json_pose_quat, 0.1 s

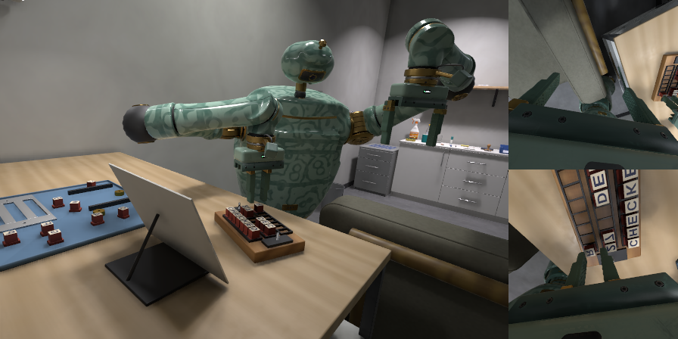R 438 -186 68, -1 1 -100, 29 -96 -1, 25. L 512 143 231, 0 0 -100, 0 -100 0, 110. Base. Camera 1079 -331 301, -95 20 -24, 19 98 6
{"right": {"position": [0.438, -0.186, 0.068], "rotation": [0.007, -0.990, -0.144, 0.005], "gripper": 0.025}, "left": {"position": [0.512, 0.143, 0.231], "rotation": [0.000, 1.000, 0.000, -0.001], "gripper": 0.110}, "base": [0.000, 0.000, 0.000]}

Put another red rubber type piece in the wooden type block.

{"right": {"position": [0.434, -0.238, 0.076], "rotation": [0.007, -0.998, -0.061, 0.005]}, "left": {"position": [0.512, 0.142, 0.231]}}
